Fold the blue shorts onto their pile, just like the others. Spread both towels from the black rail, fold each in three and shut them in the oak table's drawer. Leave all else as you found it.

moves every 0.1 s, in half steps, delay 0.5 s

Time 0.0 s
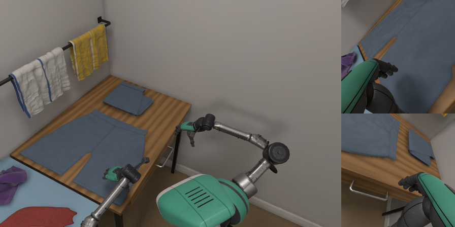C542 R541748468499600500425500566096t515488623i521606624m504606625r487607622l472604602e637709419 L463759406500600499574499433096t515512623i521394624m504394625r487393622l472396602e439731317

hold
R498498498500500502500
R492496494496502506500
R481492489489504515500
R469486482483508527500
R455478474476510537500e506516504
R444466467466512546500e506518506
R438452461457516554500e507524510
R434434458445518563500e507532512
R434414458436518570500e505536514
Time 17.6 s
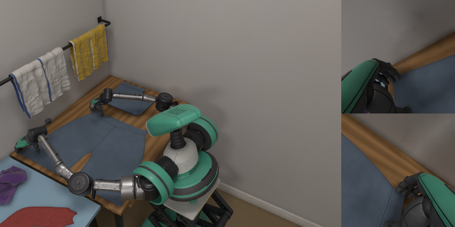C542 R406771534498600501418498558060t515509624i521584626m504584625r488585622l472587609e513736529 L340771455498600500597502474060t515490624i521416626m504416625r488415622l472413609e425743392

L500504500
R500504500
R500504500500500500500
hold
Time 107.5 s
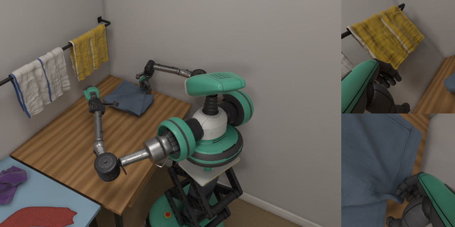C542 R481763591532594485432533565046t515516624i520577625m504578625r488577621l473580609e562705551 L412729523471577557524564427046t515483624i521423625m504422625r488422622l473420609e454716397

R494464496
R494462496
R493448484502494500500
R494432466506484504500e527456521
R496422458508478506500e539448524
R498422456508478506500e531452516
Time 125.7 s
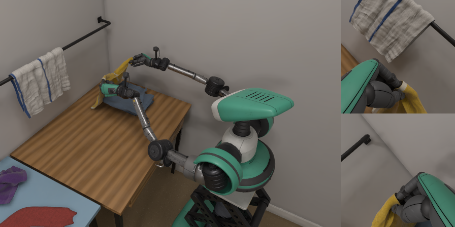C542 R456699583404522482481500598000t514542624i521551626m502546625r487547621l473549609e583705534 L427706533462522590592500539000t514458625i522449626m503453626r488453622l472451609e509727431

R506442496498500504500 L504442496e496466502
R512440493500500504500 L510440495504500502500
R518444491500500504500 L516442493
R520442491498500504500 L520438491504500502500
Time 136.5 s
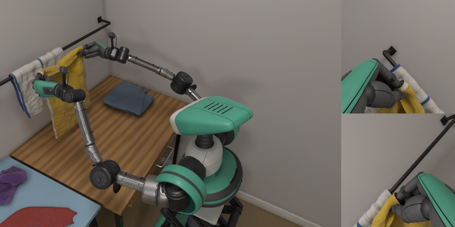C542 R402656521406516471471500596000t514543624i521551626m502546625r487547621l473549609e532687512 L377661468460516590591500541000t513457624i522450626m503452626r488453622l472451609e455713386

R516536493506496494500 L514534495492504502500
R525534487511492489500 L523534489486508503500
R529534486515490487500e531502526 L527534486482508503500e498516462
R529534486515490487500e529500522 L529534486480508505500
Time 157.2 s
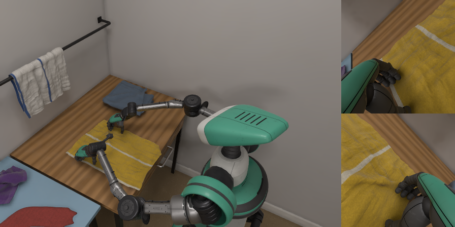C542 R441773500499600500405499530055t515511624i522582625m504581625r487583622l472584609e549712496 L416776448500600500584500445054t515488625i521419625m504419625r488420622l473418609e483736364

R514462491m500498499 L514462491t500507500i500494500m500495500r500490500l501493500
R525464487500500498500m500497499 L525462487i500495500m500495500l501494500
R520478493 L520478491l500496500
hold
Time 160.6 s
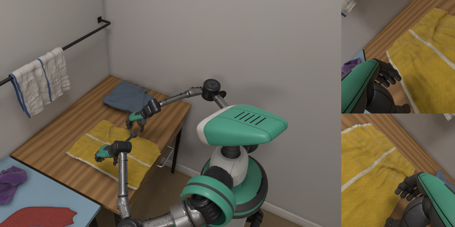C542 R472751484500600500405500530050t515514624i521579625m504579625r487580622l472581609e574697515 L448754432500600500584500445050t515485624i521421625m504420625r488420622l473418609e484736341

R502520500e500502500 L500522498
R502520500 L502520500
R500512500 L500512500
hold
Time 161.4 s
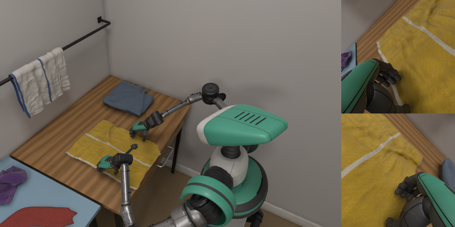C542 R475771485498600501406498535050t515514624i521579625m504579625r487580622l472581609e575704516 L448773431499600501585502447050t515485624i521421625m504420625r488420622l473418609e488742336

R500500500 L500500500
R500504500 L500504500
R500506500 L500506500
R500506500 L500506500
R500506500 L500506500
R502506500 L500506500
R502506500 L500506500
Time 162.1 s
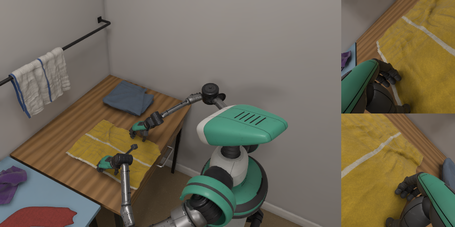C542 R475771485498600501406498535050t515514624i521579625m504579625r487580622l472581609e575705516 L448774431498600501585502447050t515485624i521421625m504420625r488420622l473418609e488742336

R500506500 L502506500
R500506500 L502508500
R500508500 L500508500
Rm500501500
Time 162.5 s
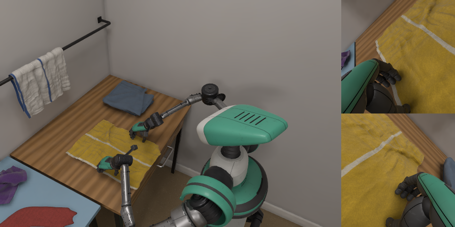C542 R475772485498600501406498535050t515514624i521579625m504579625r487580622l472581609e574705516 L448775431499600501585502447050t515485624i521421625m504420625r488420622l473418609e488743336

hold
Ri501501500 Lt501502501
Rt500500501m500501501 L500508500
hold
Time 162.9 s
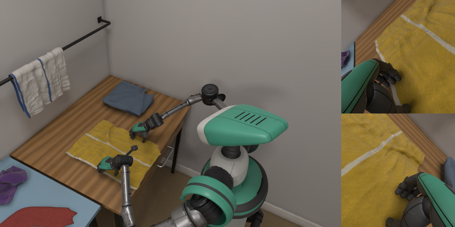C542 R475773485497600501406497535049t515514624i521579625m504579625r487580622l472581609e574706516 L448776432498600501585502447049t515485624i521421625m504420625r488420622l473418609e489743336

Rt500505500i500495500m500496500r500495500l500496500 Lt501496500i500505500m500505500r500505500l500505500
Rm500495500 L500510498498500498500
Ri500495500m500495500r500495500l500496500 L498508500498500496500t501496500i500505500m500505500r500505500l500505500
Rt501505500i500496500m500495500r500495500l500496500 L496508500498500494500t500496500i500505500m500505500r500505500l500505500
R500508502i500496500m500495500r500495500l500496500 L498506500498500496500t500495500i500505500m500505500r500505500l500505500
Rt500505500i500496500m500495500r500495500l500496500 Lt500495500i500505500m500505500r500505500l500505500
Rt500505500i500496500m500495500r500495500l500496500 L500508498t500495500i500505500m500505500r500505500l500505500
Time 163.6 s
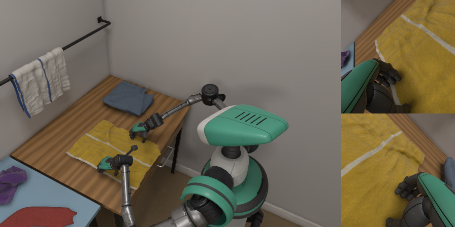C542 R475773485498600501406498535049t515515625i521578625m504579625r487579622l472580609e574706516 L448776432499600501585502447048t514484625i521422625m504422625r488421622l473419609e488743336

Rt500506500i500496500m500495500r500495500l500495500 Lt500495500i500505500m500505500r500505500l500505500
Rt501506500i500496500m500495500r500495500l500495500 Lt500495500i500505500m500504500r500505500l500505500
R500508502t501506500i500496500m500495500r500495500l500495500 Lt500494500i500506500m500505500r500506500l500505500
Rt501507500i500496500m500495500r500495500l500494500 Lt500494500i500506500m500505500r500506500l500505500
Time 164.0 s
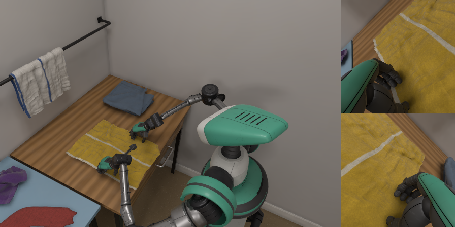C542 R475773485498600501406498535040t515517624i521572625m504572625r487571622l472575609e574706516 L448776432502600499584498447037t515480625i521428625m504428625r488428622l472427609e488743337

R500506502t500507499i500496500m500495500r500495500l500494500 L500510500t500494500i500506500m500505500r500506500l500505500
Rt500508499i500496500m500495500r500495500l500494500 Lt500494499i500506499m500505500r500506500l500505500
Rt500507500i500496500m500495500r500495500l500494500 L500508498t500493499i500506499m500505500r500506500l500505500
R500508502i500496500m500495500r500495500l501494500 Li500505500m500505500r500506500l500505500
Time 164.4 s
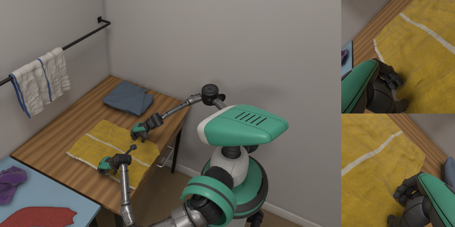C542 R475773485498600500406498535031t514520625i521567625m504566625r488565622l472569609e574706516 L448776432501600499584499446026t515475625i521433626m504434625r488434622l472433609e488743337

Rt501505500i500496500m500495500r500495500l501494500 Lt501495500m500504500r500506500l500506500
Rt501507500i500495500m500495500r500495500l500494500 Lt500495500i500505500m500505500r500506500l500506500
Rt501507500i500495500m500494500r500494500l500494500 Lt500496500i500505500m500505500r500505499l501506500
Rt500508499i500495500m500494499r500495500 L500508500t500494500i500506500m500505500
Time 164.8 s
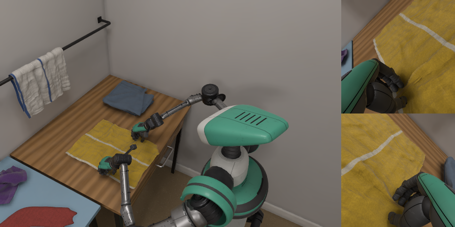C542 R475773485498600500406498535019t515527624i521562625m504559625r487559622l472561610e574706516 L448776432501600499584499446014t514469625i521440625m504440625r488442622l472439609e488743337

R500508502t500503499i500495500m500493499 L500510500t500493500i500506499m500506500
Ri500494500m500498499 Lt500496499m500503500
Ri500494499 L500510498t502481494i499511496m501505498l500501500
Rt500511497m501496498 L500510498t503468486i498518492m501508495
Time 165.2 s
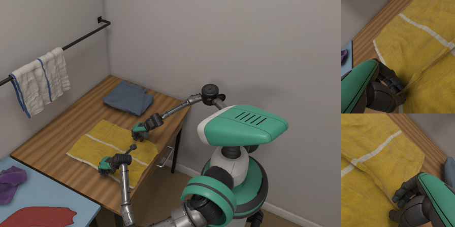C542 R475773485498600501406498535009t515531625i521557625m504554626r487552622l472554610e574706516 L448776432501600499584499446004t515464625i521445626m504445625r488450622l472447609e488743337

Rt502525492i499491496m501492497 Lt505459479i497523489m501511494
Rt504535484i498485492m501489495
Rt504537482i497482491m501489494
Rm502489494
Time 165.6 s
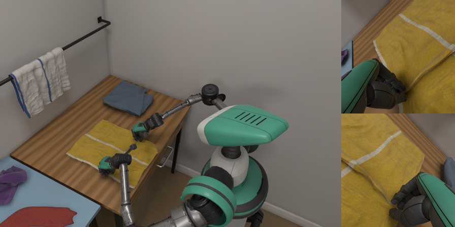C542 R475773485497600501406497535004t515532625i521552626m503550626r487547622l472550610e574706516 L448775432501600499584499447000t515464626i521448626m504450626r488453621l473451609e488743337

Ri498480490
Rm503488494
Ri497479490
hold
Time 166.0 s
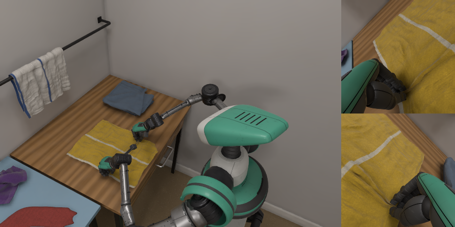C542 R475773485497600501406497535000t516536625i521551626m503549626r487547622l472550610e574706516 L448776432501600499584498447000t515462625i522449626m504449626r488453621l473451609e488743337

R500508502t504536482
hold
R500506502 L500506498
R498496504500500496500i498478490 L496498500
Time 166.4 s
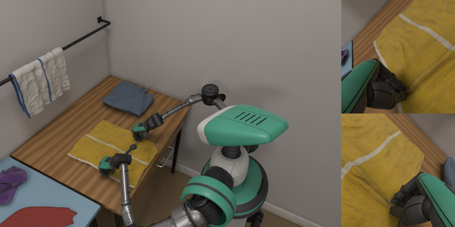C542 R475773485497600501406497535000t516537624i521552626m504549626r487547622l472550610e575706516 L448776432501600499584498446000t515462625i522449626m504449626r488453621l473451609e488743337

R494484506 L494486502
R490476505498500496500 L492476502500500502500
R490470505 L492470504502500502500
R484462509500500500500t504537482 L486464507502500504500
R477456513502500504500 L477456511502500506500
R473454514502500506500 L473454514504500506500
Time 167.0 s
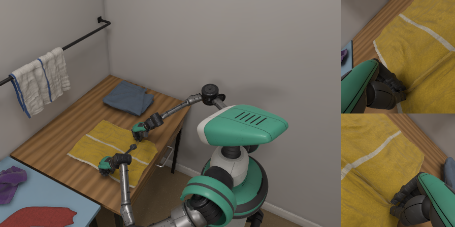C542 R475773485499600501406498534000t516537624i521552626m502548626r487547622l472550610e574706516 L448775432502600499584498446000t515462625i522449626m504449626r488453621l473451609e488743337

R473456514502500506500e492480494 L473454512504500504500t504461480
R473454512502500506500 L473454512502500506500
R473454514502500506500 L473452514504500506500
R469454516502500506500 L469454514504498506500
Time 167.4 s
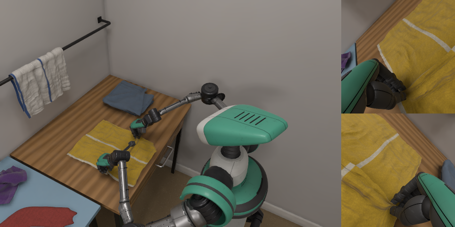C542 R473766486500600500406500534000t516537625i521552626m502548626r487547622l472550610e573704515 L445769433500600500584500447000t515462625i522449626m504449626r488453621l473451609e486741339

R465456518502500508500 L465456516504498506500
R461456518502500508500 L461456518504500506500
R461456518502500508500 L461456518504500508500
R461456518502500506500 L463456518502500508500
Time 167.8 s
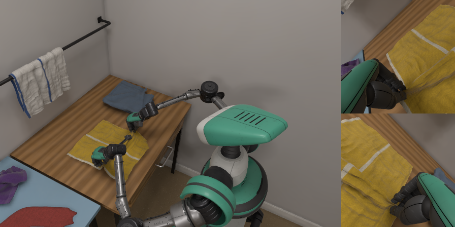C542 R467756489496600502406496534000t516537625i521553626m502548626r487547622l472550610e571700514 L439759436496600502584504447000t516461625i522449626m504450626r488453621l473451609e484738343

R463456520502500506500e481484485 L463456516502500506500
R463456520504500508500e479480483 L461454516504500506500
R465460516e479490483 L465458516504500508500
R478474509502500504500e489496491 L478474509
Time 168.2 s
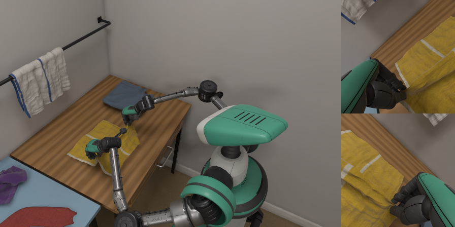C542 R459747493491600503407490534000t516537625i521553626m502548626r487547622l472550610e568698512 L431750439493600505584509447000t516461625i522449626m504450626r488453621l473451609e482734348

hold
R500498502 L500498500
hold
hold
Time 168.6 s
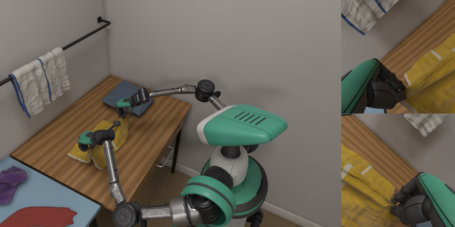C542 R450737497486599505407485534000t516537625i521553626m502548626r487547622l472550610e564695509 L423740443488599507584514447000t516461625i522449626m504450626r488453621l473451609e480729355

hold
hold
hold
hold
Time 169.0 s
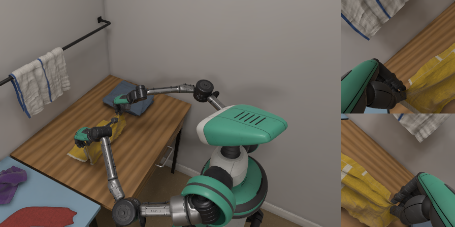C542 R447734498485599506407483534000t516537625i521553626m502548626r487547622l472550610e562694507 L420737445486599508583516447000t516461625i522449626m504450626r488453621l473451609e479728357

hold
hold
hold
hold
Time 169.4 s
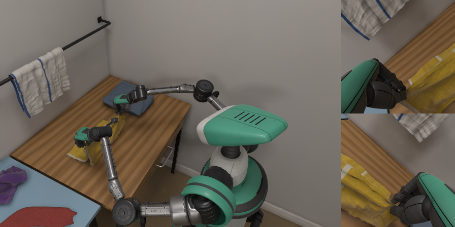C542 R447734498485599506407483534000t516537625i521553626m502548626r487547622l472550610e562694507 L420737445486599508583517447000t516461625i522449626m504450626r488453621l473451609e479728356

hold
hold
hold
hold
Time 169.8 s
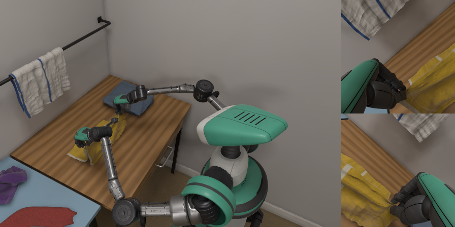C542 R448734498485599506407483534000t516537625i521553626m502548626r487547622l472550610e562694507 L420737445486599508583517447000t516461625i522449626m504450626r488453621l473451609e479728356

hold
hold
hold
hold
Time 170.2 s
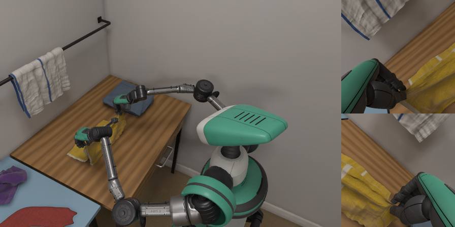C542 R448734498485599506407483534000t516537625i521553626m502548626r487547622l472550610e562694507 L420737445486599508583516447000t516461625i522449626m504450626r488453621l473451609e479728356

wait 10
R514486493500502506500 L517484489504500504500
R527476486503502510500 L533474480506500508500
R535482484502500508500 L537482478506500508500e502504460
R533498484502500506500 L535498482
R529508486502500504500 L531508486502500504500
R529512486502500504500 L529512486502500504500
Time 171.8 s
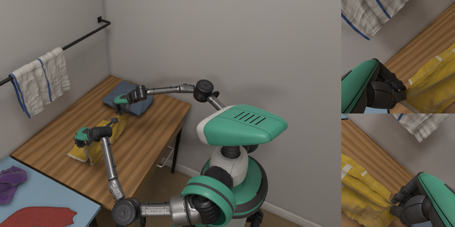C542 R448734498485599506407483534000t516537625i521553626m502548626r487547622l472550610e562694507 L420737445486599508583516447000t516461625i522449626m504450626r488453621l473451609e479728356

R533520484502500504500 L531518484502500504500
R537526482502500506500 L537526482502500504500
R537530482502500506500 L539530482504500506500
R537530482502500506500e527508513 L539532482504500506500
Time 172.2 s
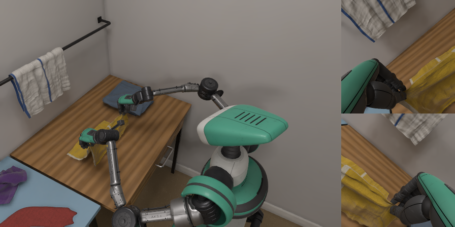C542 R454731495478597508409477534000t516537625i521553626m502548626r487547622l472550610e569693512 L427734441481597512583523448000t516461625i522449626m504450626r488453621l473451609e480729349

R539538480502500506500 L539538482502500506500
R543542480502500506500 L541544482502500504500
R545546480502500506500 L543546480504500504500
R543546480502500506500 L543546480504500506500
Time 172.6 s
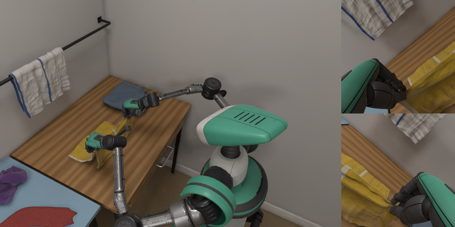C542 R461735492475596509410473534000t516537625i521553626m502548626r487547622l472550610e575695515 L434738438478596514582526449000t516461625i522449626m504450626r488453621l473451609e482733342

R541546480502500506500 L541546482504500508500
R539546480504500508500 L539546482504500508500
R537546482504500508500 L537546482504500506500
R537546482502500508500e518522505 L537546482504500506500
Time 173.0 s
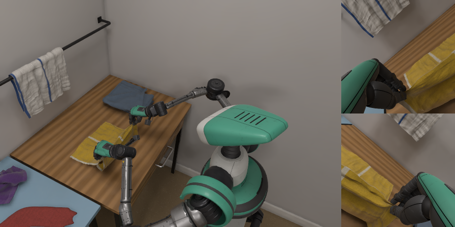C542 R469743488470595511411468533000t516538625i521553626m502548626r487547622l472550610e581698518 L442746434473595517581531450000t516461625i522449626m504450626r488453621l473451609e486737333

R533540484502500508500 L533542486504502508500
R529534484504500508500 L529536486504502508500
R527534486504500508500 L527534486504500508500e517502477
R527532486505500510500 L527534486504500508500
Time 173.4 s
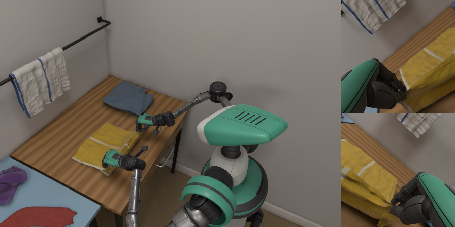C542 R478753484465593513413463533000t516538625i521553626m502548626r487547622l472550610e586704520 L451756430468593520579538451000t516461625i522449626m504450626r488453621l473451609e492741324

R527530486503500510500 L527532488504500508500
R525526489502500508500 L525526489504500506500
R516516493 L518514493502500504500
R506506498
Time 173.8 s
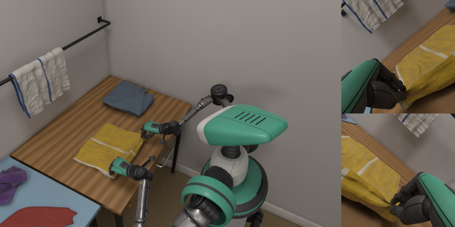C542 R485762480459590515416457532000t516538625i521553626m502548626r487547622l472550610e589709521 L458765426464590524576544452000t516461625i522449626m504450626r488453621l473451609e497743318

L500502500
hold
hold
hold
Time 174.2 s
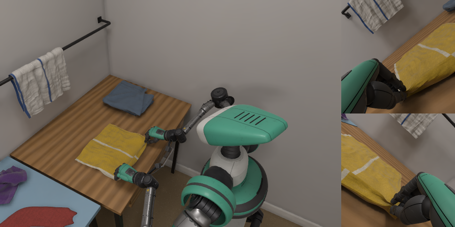C542 R490768478453587517419450531000t516538625i521553627m502548626r487547622l472550610e592715521 L463771424459587527574549454000t516461625i522449626m504450626r488453621l473451609e501744313

R502498500t503532484i498480491m503491495r500502500l499501500 L500498498t503465482i497519491m501508495r500498501l499498500
R504498500502498500500t501513494i500500499m502505499r498514503l497510501 L502498496t501486493i499499500m500494499r499491501l497489502
R506498498t499488500i500518501m499524500r499522501l498522501 L504498496t499512499i499481500m500475502r499474502l498477502
R508496498t499475500i500525499m500529499r500524500l501528500 L506498496500498502500t498526500i499475499m500474500r499471501l501472499
